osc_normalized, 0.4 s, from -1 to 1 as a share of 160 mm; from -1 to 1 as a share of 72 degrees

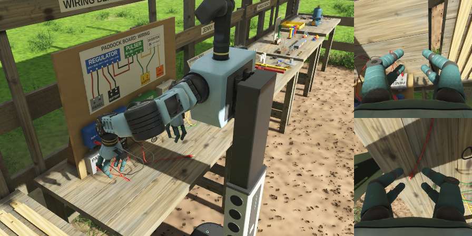R 288 -18 158, 0 0 -100, 94 -34 0, 35, tips 19 -26 131, 19 26 131, -19 26 131, -19 -26 131. L 296 408 236, 7 -1 -100, 17 98 0, 35, tips 19 26 131, 19 -26 131, -19 -26 131, -19 26 131. Base. Camera -446 1030 992, 49 -72 -49, -83 -56 -2

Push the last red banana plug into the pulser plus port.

[-0.124, -0.241, -0.370, 0.002, -0.002, -0.299, 0.36, 0.000, 0.000, 0.000, 0.000, 0.000, 0.000, 0.000, 0.000, 0.000, 0.000, 0.000, 0.000, 0.000, 0.000, 0.000, 0.000, 0.000, 0.000, 0.37, 0.000, 0.000, 0.000, 0.000, 0.000, 0.000, 0.000, 0.000, 0.000, 0.000, 0.000, 0.000, 0.000, 0.000, 0.000]
